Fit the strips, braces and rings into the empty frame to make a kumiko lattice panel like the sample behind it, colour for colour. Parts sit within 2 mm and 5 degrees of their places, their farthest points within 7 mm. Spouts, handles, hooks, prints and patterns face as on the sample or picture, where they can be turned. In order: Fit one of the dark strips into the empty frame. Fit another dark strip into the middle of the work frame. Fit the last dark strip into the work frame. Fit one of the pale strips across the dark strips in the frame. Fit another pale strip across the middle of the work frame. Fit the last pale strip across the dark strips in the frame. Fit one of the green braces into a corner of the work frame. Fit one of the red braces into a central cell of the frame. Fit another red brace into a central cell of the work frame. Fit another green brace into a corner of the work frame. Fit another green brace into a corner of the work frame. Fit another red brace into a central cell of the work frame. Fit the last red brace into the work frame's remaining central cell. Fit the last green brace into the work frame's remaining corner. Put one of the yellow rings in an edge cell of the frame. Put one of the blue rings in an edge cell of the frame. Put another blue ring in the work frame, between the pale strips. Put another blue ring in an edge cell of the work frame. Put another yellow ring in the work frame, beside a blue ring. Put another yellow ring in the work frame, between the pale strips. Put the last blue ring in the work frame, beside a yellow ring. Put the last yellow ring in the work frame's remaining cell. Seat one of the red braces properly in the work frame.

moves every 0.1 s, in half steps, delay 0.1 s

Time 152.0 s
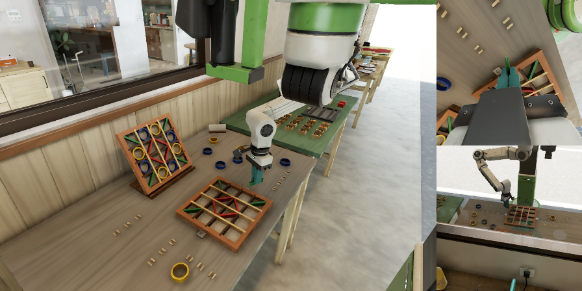C531 R540648432500600496551497414006e608554465

R472500440499462501500e436538527
R472498440499462501500e431542523
R472498440499462501500e424542522
R472500440499460501500e418544519
R472500440499460501500e413546513
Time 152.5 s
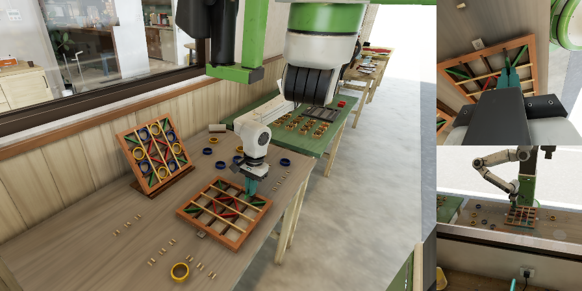C531 R533647416500600496578497437006e591563472

R472500440499462501500e411548509
R470500441499462501500e408546504
R472500443499462501500e407544497
R473498441499462501500e405544490
R472500440499462501500e406546482
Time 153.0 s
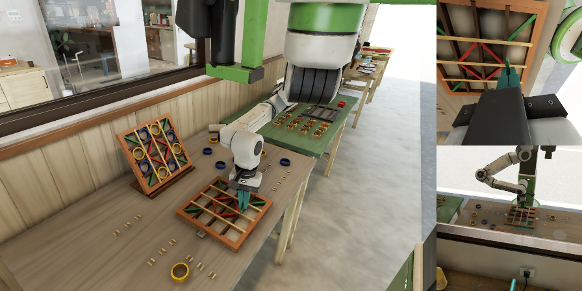C531 R524648399501600495596498472006e561578473

R472504440497462503500e409540477
R475510443497460503500e412534474
R476514447497462503500e419530469
R479518458499468501500e437526473
R485520472499476501500
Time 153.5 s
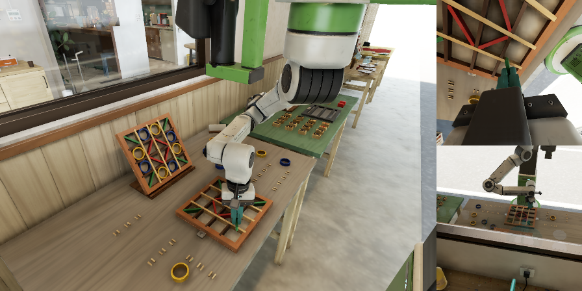C531 R517650383501600493600499507006e539587466

R494518486499486501500
R498514496
R500508500500500500500
hold
hold
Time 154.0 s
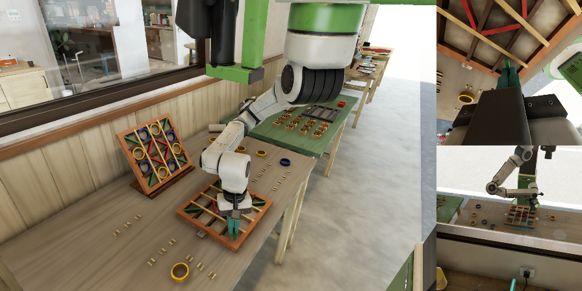C531 R516654381501600493599500516006e537588465

hold
R501504499
R500508500
R500510503
R500508506501500501500
R500508503504500501500
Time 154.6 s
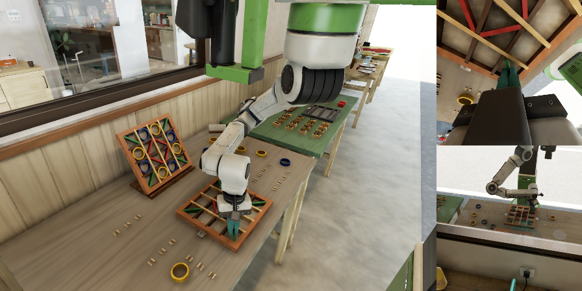C531 R516656381501600493599500516006e537588465

R501510501507500501500
R501512499510500501500
R501512499510500501500
R500512500
R500512500
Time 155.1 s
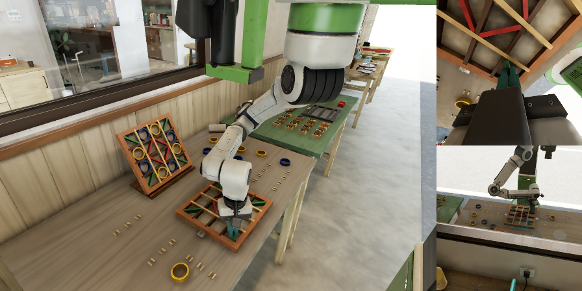C531 R516658381500600499599500516006e534591462

R500512500
R500512500
hold
hold
R500504500500500500510
R500500500
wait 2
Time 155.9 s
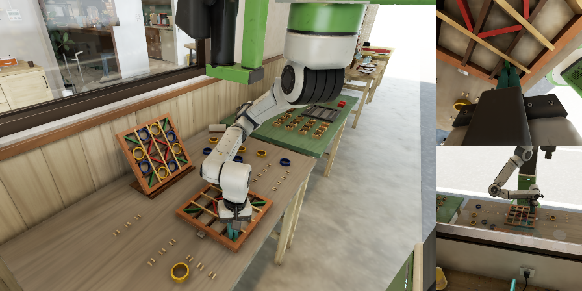C531 R516659381500600500599500516006e534591462

hold
hold
hold
R500496500
R500480500e504500501
R499462499e499498499
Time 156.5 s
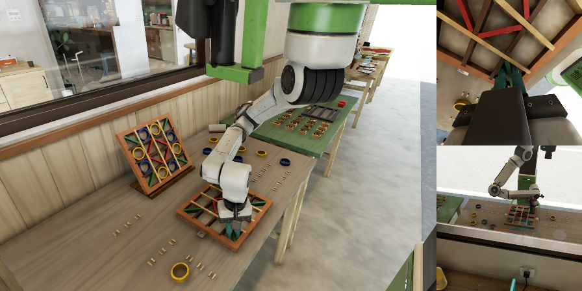C531 R516659381500600500599500516016e534591462

R486460486500494500500e477504489
R468468472500484500500e453510474
R448478456500478500500e432518458
R435482446500474500484e421518447
R429488441500474500500e419516440
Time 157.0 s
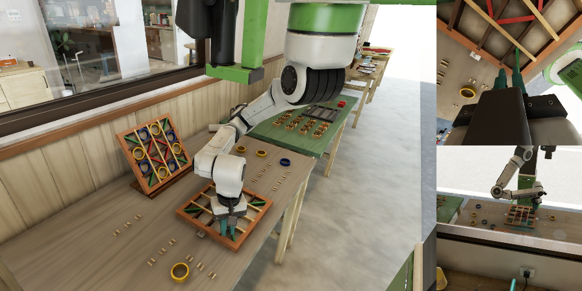C531 R508650374500600500596500528016e521594454

R428494440500474500500e424510438
R428500440500474500500e426504438
R428504440500472500500e431500439
R429508441499472501500e436496442
R435512446499474501500e445492448
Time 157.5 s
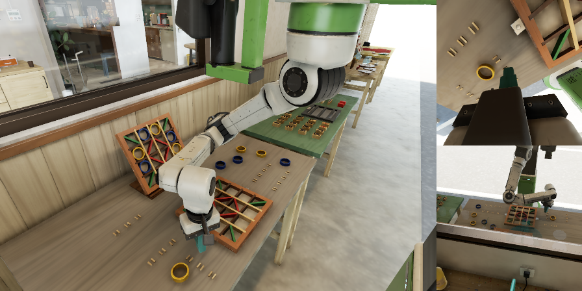C531 R490649360501600500588499548000e505596441

R448514459499478501500e459492459
R465516473500484503500e475496471
R483518486500492503500
R494514494
R500508500
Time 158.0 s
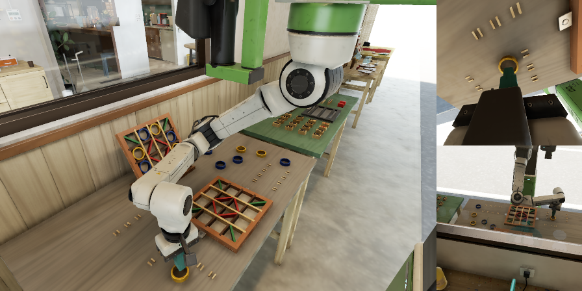C531 R478654350500600500578500563000e495595431

hold
hold
hold
R499508501
R499518501
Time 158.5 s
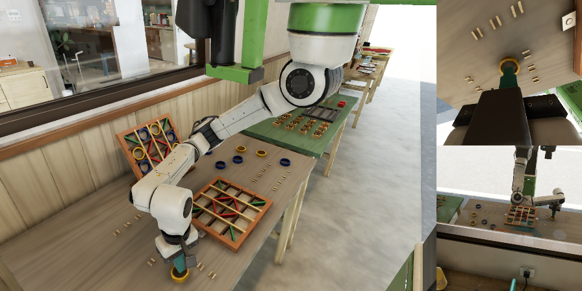C531 R478655350500600500578500563000e496595431

R501524501
R501524501500498500500
R500522500
R499516499500500500514
R500508500
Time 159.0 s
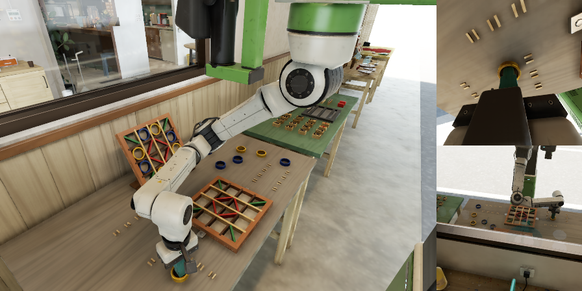C531 R478661350500600500578500563000e497596431

R500504500
hold
hold
hold
hold
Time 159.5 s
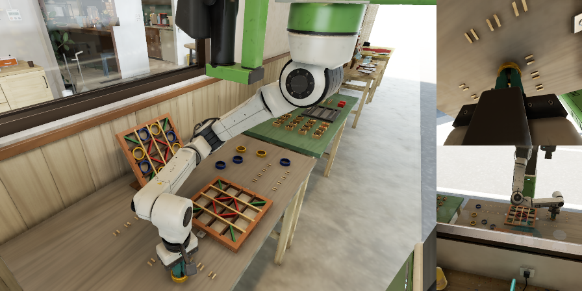C531 R478662350500600500578500563011e497596431

hold
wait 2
R500472500
R502450504e493488507
R506448520e503486523
R514462541
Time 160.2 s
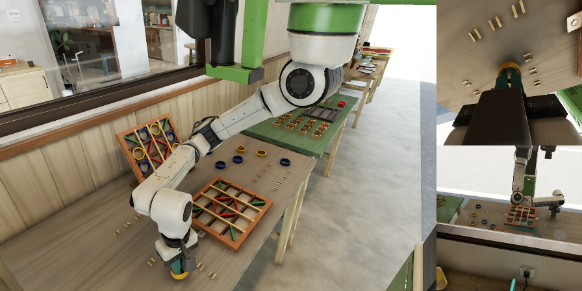C531 R478655351500600500578500563011e496594433

R520470566
R525478584
R529486591e557474582
R529492591e567474580
R529498591e571470576
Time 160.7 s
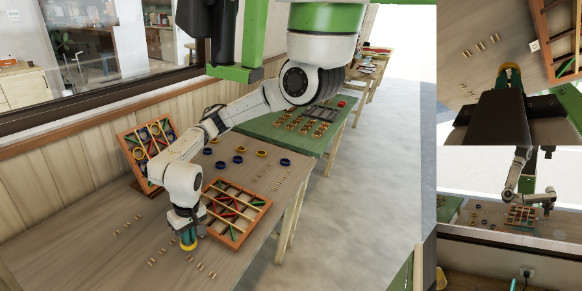C531 R484649368500600500578500563011e505588448

R529504591e572464572
R526510588e574464565
R525514581e572464555
R521518565e558472538
R514520544e542486523
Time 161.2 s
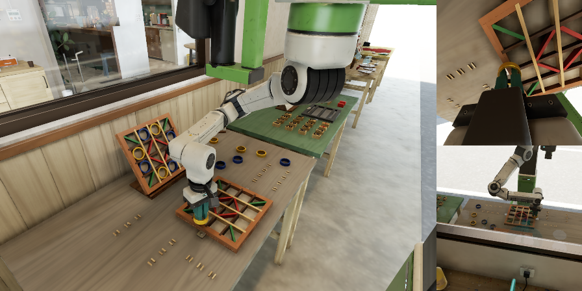C531 R492651394500600500578500563011e528578468

R506520522
R503516508
hold
hold
hold
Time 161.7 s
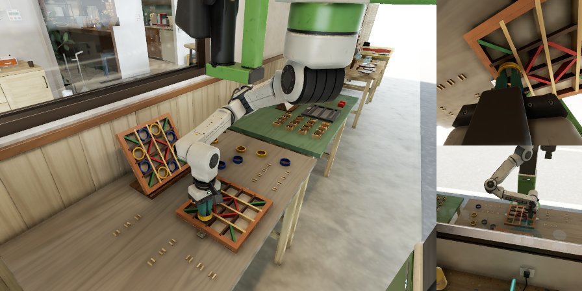C531 R493655398500600500578500563011e531578469

hold
R499500499
hold
R499502499
R500506500
R500510500
R500512500
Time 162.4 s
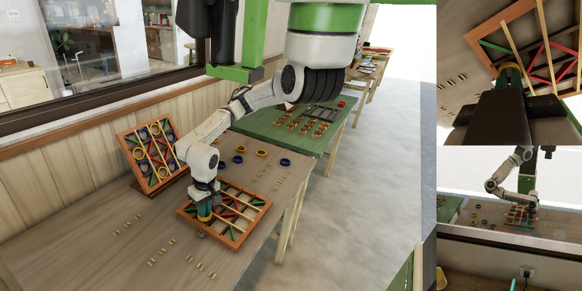C531 R493656398500600500578500563011e530579469

R500512500
R500512500
R500512500
R500512500
R500512500
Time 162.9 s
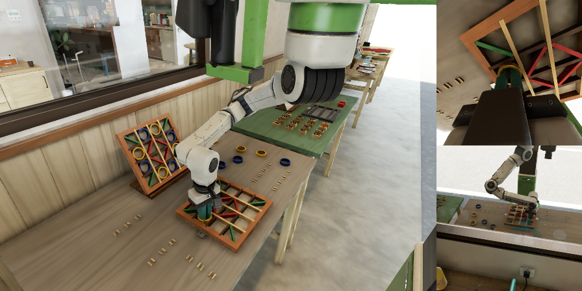C531 R493659398500600500578500563011e531580469

R500512500
R500510500
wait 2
R500504500500500500497
R500502500500500500496
R500500500500500500496
hold
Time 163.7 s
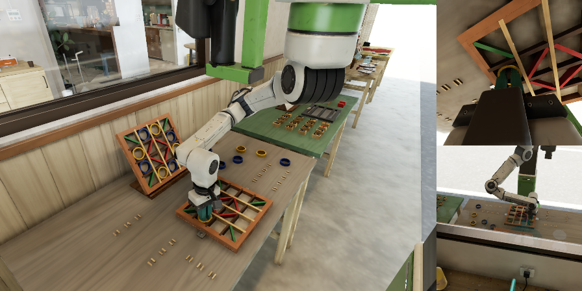C531 R493660398500600500578500563011e530580468

hold
hold
hold
R500496500
R500476500
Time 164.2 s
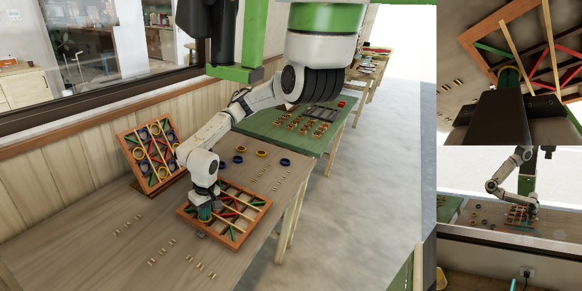C531 R493660398500600500578500563005e530580468

R500456503500500500495e502484510
R503454520500498500500e515472519
R508464544500496500500e530458529
R512474569500492500500e550444537
R516480587500492500500e567436539
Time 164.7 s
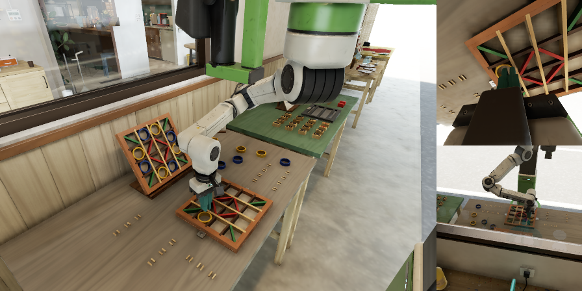C531 R494651404500600500576500565000e533574472

R518486597500492500500e574436535
R518494597500492500500e571440527
R518498597500492500500e570444520
R517498599500492500500e567448514
R518500597500490500500e558452508
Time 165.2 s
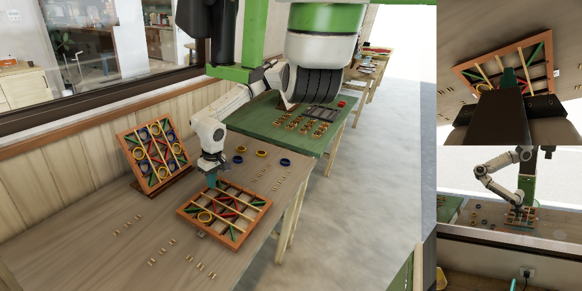C531 R498648430500600500571500570000e552557481

R516500596500490500500e554458504
R516500596500492500500e551464502
R518500597500492500500e545468499
R518500597500492500500e541474498
R516502596500492500500e534482496
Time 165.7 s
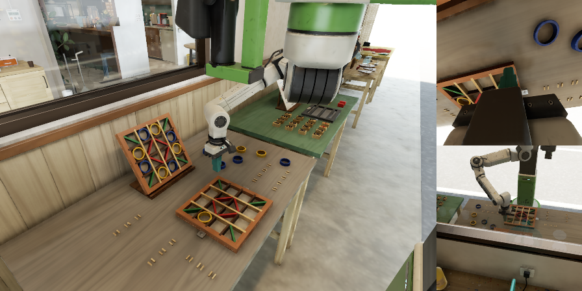C531 R503648458500600500565500576000e569545482

R516508593501492499500e528492496
R516514587500492500500
R513518568500492500500
R508520546501494501500
R503518523
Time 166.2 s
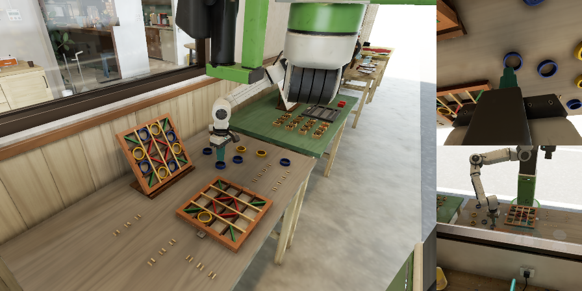C531 R507652478500600500559500581000e574545481

R502514507
R500508500
hold
hold
hold
R500508500
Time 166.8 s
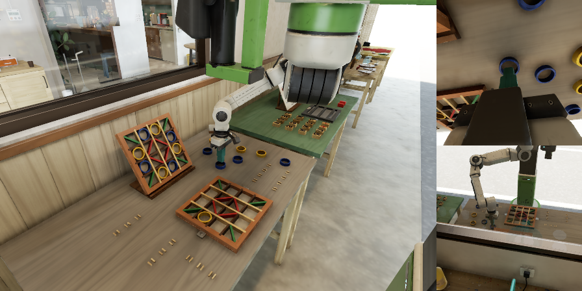C531 R507654479500600500559500581000e574547481

R500518500
R500524500
R500524500
R500520500
R499516499500498500514
